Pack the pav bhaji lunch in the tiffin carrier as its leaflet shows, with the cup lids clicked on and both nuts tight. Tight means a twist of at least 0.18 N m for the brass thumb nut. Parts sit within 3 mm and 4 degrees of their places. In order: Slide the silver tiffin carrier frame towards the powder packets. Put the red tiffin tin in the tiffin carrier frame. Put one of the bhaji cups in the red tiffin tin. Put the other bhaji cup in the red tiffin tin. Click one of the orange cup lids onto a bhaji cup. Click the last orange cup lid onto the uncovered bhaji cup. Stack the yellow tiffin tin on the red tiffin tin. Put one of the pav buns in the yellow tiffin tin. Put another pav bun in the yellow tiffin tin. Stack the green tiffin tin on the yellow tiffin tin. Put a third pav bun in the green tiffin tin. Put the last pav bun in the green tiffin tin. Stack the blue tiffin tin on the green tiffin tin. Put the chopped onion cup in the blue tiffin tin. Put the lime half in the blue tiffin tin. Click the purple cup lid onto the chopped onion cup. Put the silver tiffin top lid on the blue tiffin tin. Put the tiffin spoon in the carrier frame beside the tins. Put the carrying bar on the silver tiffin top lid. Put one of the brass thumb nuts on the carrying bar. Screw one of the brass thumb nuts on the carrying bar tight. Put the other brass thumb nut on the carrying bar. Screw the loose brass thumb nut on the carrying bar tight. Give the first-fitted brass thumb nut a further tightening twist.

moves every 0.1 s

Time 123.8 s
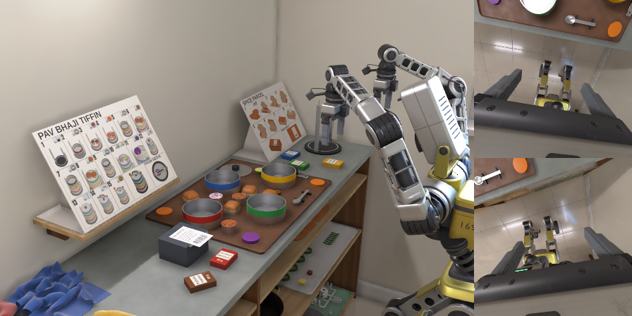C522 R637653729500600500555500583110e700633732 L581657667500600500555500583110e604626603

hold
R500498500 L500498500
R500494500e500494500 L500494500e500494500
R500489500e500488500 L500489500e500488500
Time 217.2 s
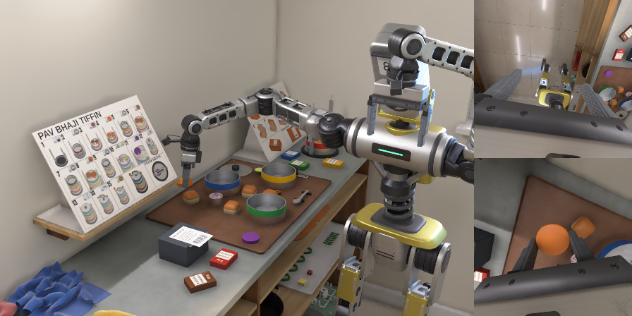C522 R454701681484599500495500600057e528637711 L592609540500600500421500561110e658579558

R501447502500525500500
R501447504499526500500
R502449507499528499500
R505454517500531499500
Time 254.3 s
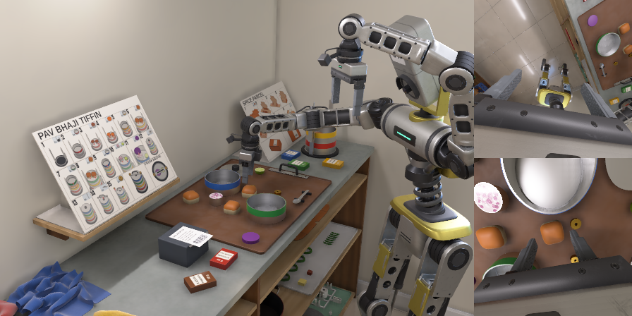C522 R511715714495600507530494595061e575667748 L575609599500600500470500595110e639579576

hold
R503513499499499500500
R506526498499498500500
R504528499
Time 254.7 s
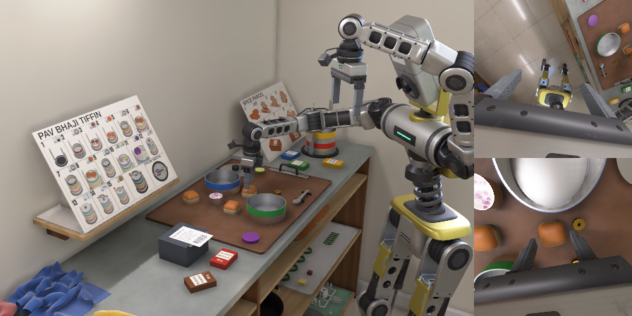C522 R513722714495600506528495596061e576669748 L575609599500600500470500595110e639579576

R501524500
R500518500
R500512500
hold
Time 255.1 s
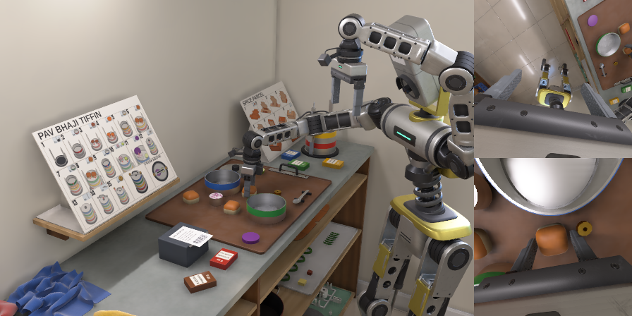C522 R513729714495600506528495596061e577672748 L575609599500600500470500595110e639579576

R500501500
R500500500500500500486
hold
hold
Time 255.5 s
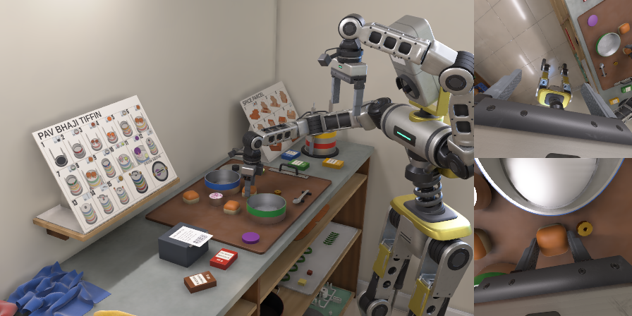C522 R513729714495600506528495596050e577672748 L575609599500600500470500595110e639579576

hold
hold
hold
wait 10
R500485500
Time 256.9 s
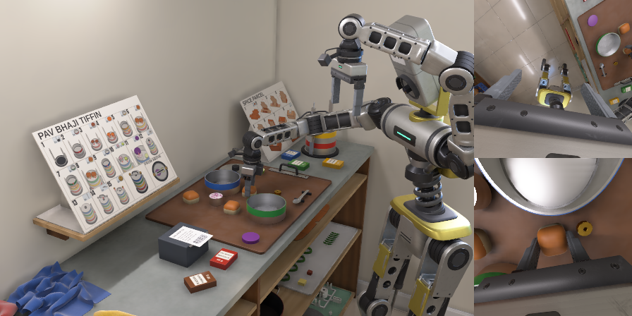C522 R513729714495600507528495596048e577672748 L575609599500600500470500595110e639579576

R501468501
R505458507500503500500
R511456515500507500500
R517460525500512500500
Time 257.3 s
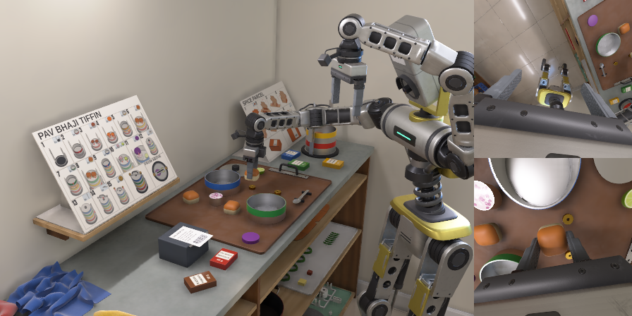C522 R516710718495600507535495594048e578666752 L575609599500600500470500595110e639579576

R523468532500515500500
R527474536500517500500
R528478538500518499500
R528479539500518499500
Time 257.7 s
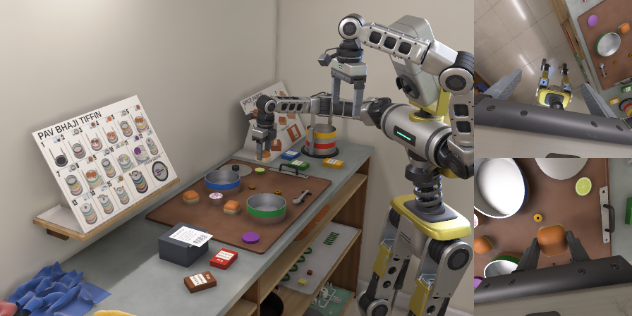C522 R526700732497600508556495583048e590658764 L575609599500600500470500595110e639579576

R528479539500518499500
R528478539500519500500
R529479539500519500500
R529478539500518500500
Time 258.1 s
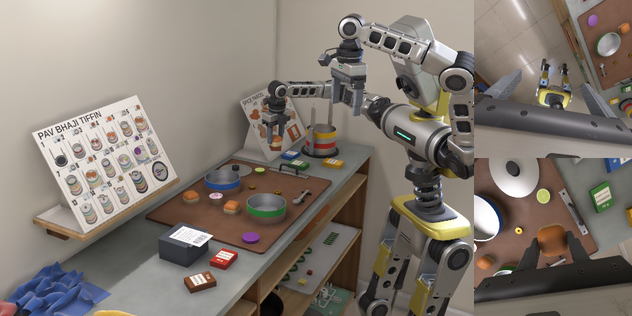C522 R541689752499600509579495561048e606644773 L575609599500600500470500595110e639579576

R528478538500518499500e536473509
R528479538500518499500e535479506
R528479539500518500500e534479503
R529479539500519500500
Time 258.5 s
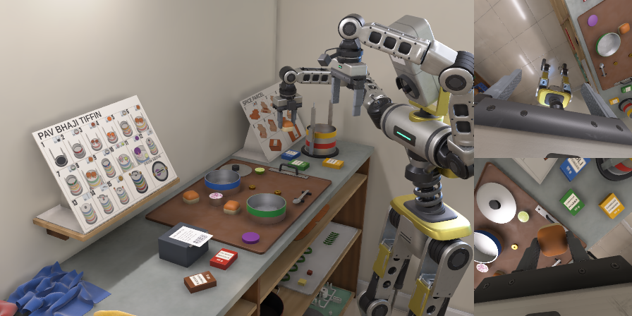C522 R553680769501600508593496536048e622633776 L575609599500600500470500595110e639579576

R529478539500519499500
R528478539500518499500
R528479538500518500500
R528479539500518500500
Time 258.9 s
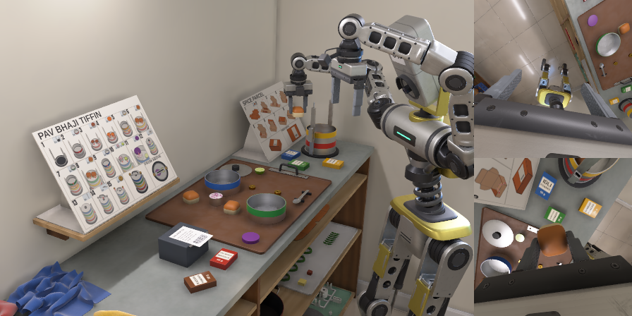C522 R566670786504600507600496509048e634626775 L575609599500600500470500595110e639579576

R529480539500518500500
R529484539500519500500e515488495
R530486540500519499500e511485494
R530489542501518499500e507488495
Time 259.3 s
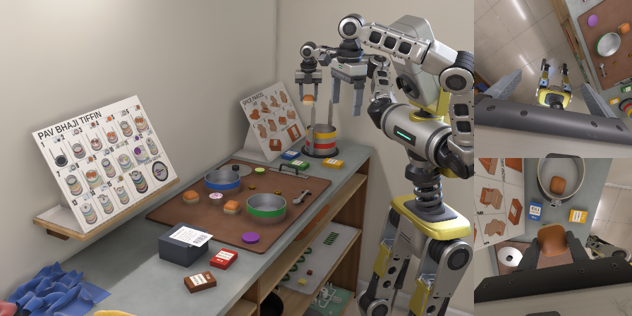C522 R579663804506600505598495480048e641621773 L575609599500600500470500595110e639579576

R530493542501518500500
R530497542500519500500
R531499542500519500500
R530501542501518500500
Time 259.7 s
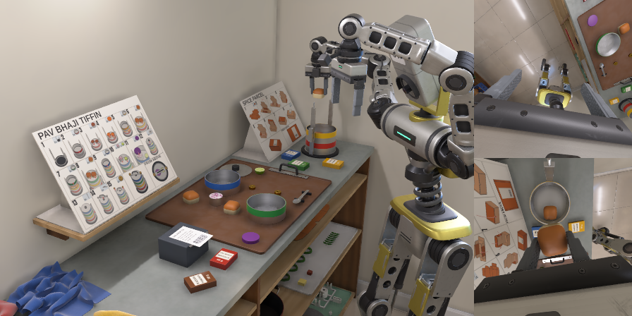C522 R593662823507600503588495452048e641620772 L575609599500600500470500595110e639579576

R529502540501517500500
R523502532501513499500
R515501522500509499500
R507500511500505499500
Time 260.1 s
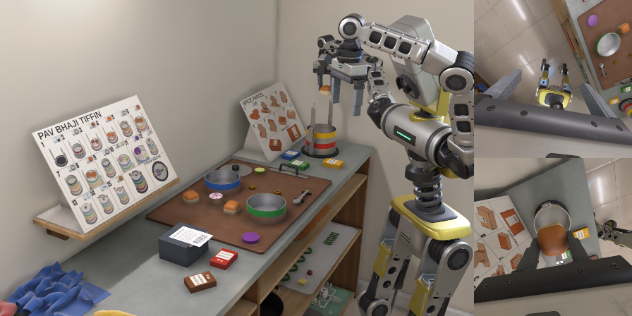C522 R602662835508600501578495437048e635622774 L575609599500600500470500595110e639579576

R502500504
R500500501501500500500
hold
hold
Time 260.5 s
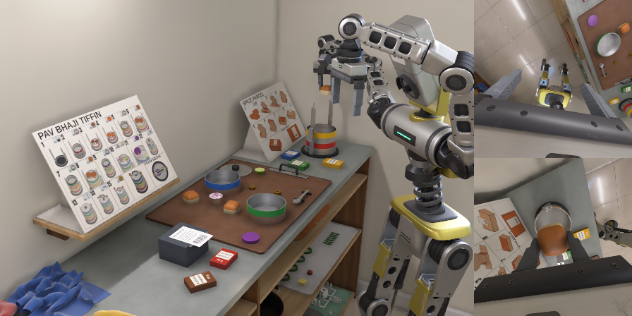C522 R602662836508600502577495437048e634623774 L575609599500600500470500595110e639579576

R500515500
R500530499
R500538500
R500540500
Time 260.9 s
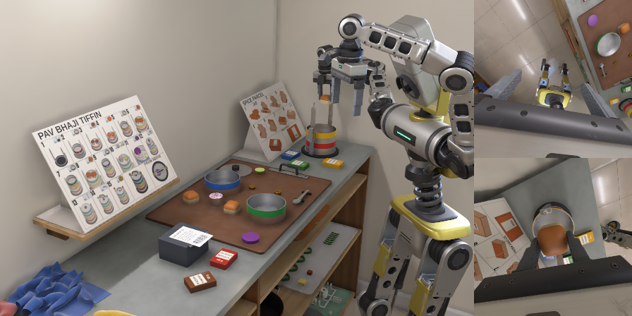C522 R603673836508600502577495437048e638627775 L575609599500600500470500595110e639579576

R499542499
R499542499
R500542500e502511502
R500542500
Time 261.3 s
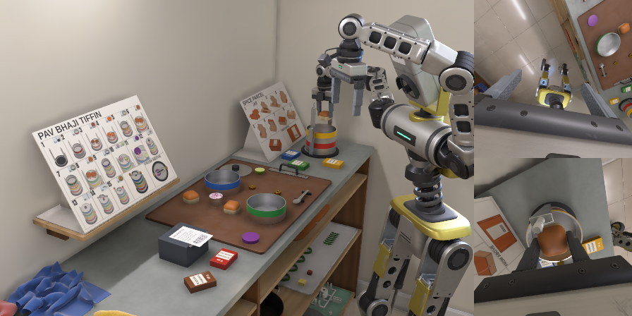C522 R603695836508600502577495437048e640634776 L575609599500600500470500595110e639579576

R500541500
R500539500
R500532500
R500523500
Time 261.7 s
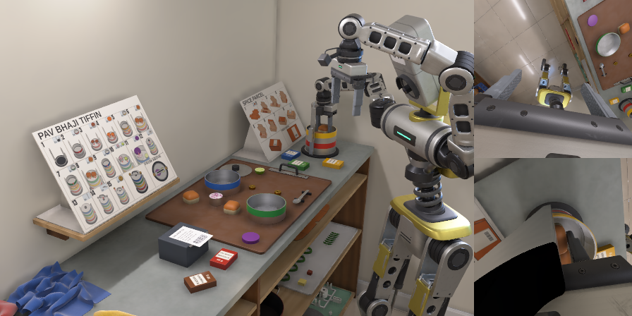C522 R602709836508600502577495437048e639640777 L575609599500600500470500595110e639579576

R500515500
R500510500
hold
R500501500
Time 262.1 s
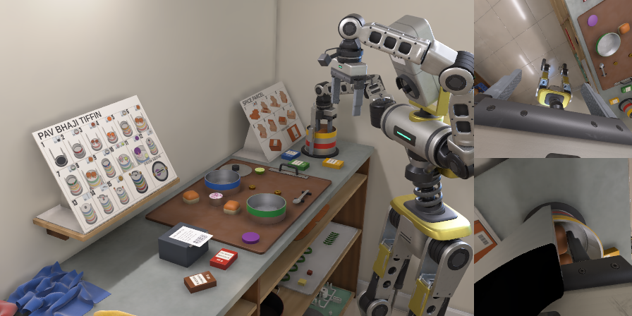C522 R602714836508600502577495437048e638641777 L575609599500600500470500595110e639579576

hold
hold
R500500500500500500513
hold
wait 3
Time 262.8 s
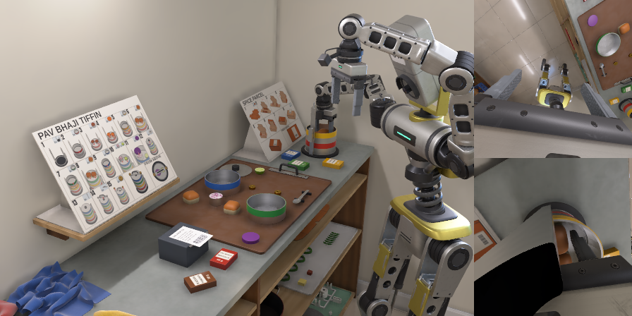C522 R602714836508600502577495437061e638641777 L575609599500600500470500595110e639579576

hold
R500484500
R500467500
R501455500
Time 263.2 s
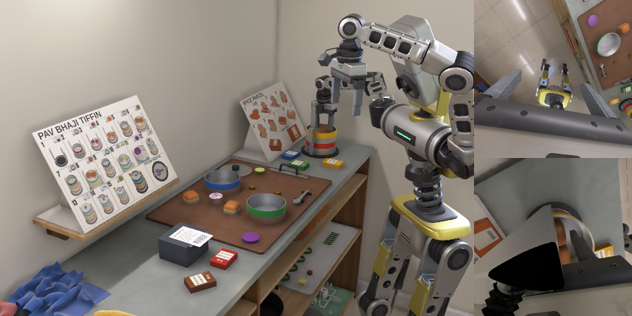C522 R602705836508600502577495437061e640639777 L575609599500600500470500595110e639579576

R500449500
R500446500
R500446500
R500446497
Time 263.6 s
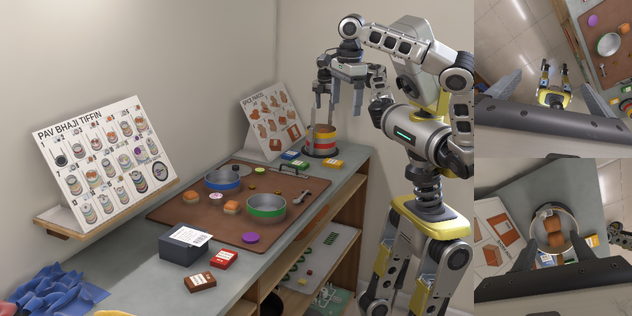C522 R602681836508600502577495437061e640631776 L575609599500600500470500595110e639579576

R498449492500498500500
R491460479500495500500
R485472464499492500469
R482485455499490500500
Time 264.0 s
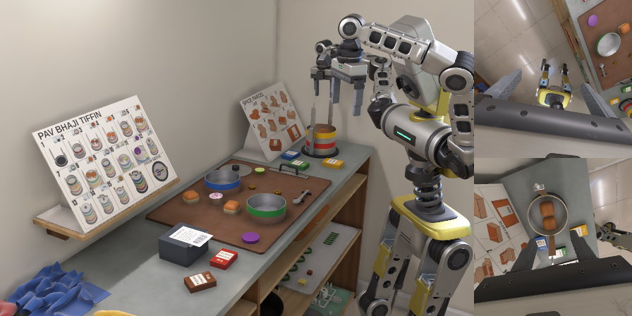C522 R599666827507600503582496442061e643623773 L575609599500600500470500595110e639579576

R481495451499489501500
R479501449499488501500
R479503449499488501500e511496496
R479506449499489501500
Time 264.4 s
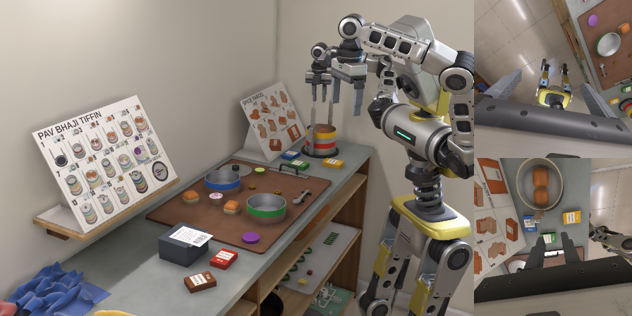C522 R590665805506600504591496458030e650621771 L575609599500600500470500595110e639579576

R480510450499489501500
R480514450498488501500
R480517451498488501500
R480519452499489501500
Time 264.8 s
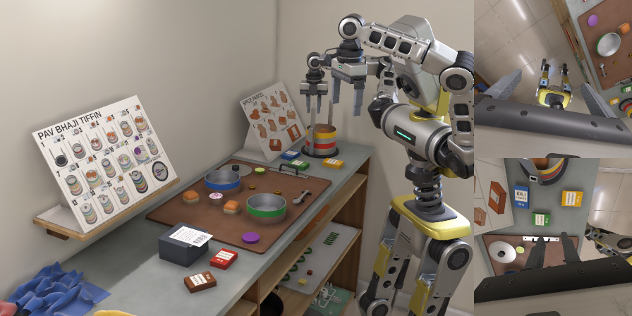C522 R580672780504600504597497477030e650622771 L575609599500600500470500595110e639579576

R480520453499489501500
R481521453499488500500
R481521453499488500500
R481520454499489501500
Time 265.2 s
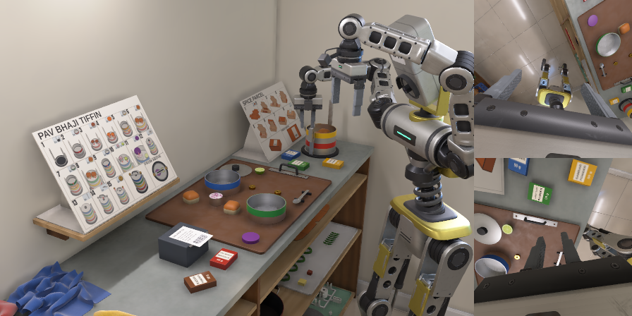C522 R571681759503600504600497494030e641624774 L575609599500600500470500595110e639579576

R481520454498489501500
R482521454499489500500e464518506
R481521453499489501500e459524504
R481520453499489501500
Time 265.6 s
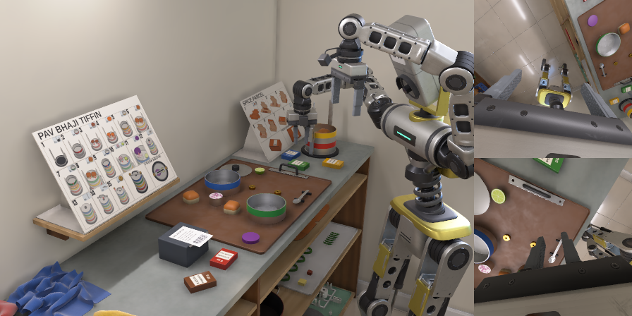C522 R563690739501600503599498512030e625632776 L575609599500600500470500595110e639579576

R481520454499488500500
R481521454499488500500
R481521454499489501500
R481520454499489501500
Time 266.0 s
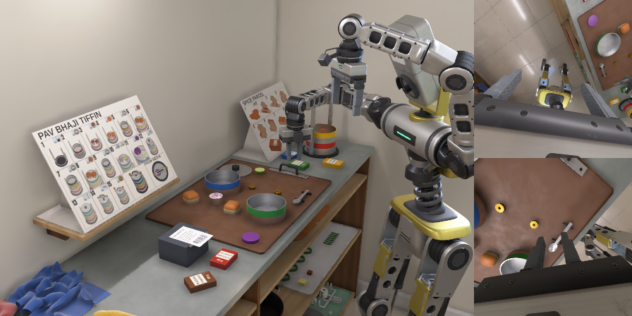C522 R554699718501600502596499529030e604646773 L575609599500600500470500595110e639579576

R481520454499489500500
R482520453499489500500
R482521453499488501500
R482521454499488501500
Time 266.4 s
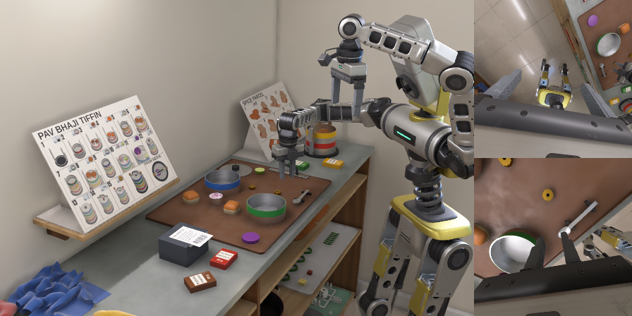C522 R546709697500600501589499546030e585662760 L575609599500600500470500595110e639579576

R482519456499489501500
R485515465499492500500
R490511475499494500500
R495505487
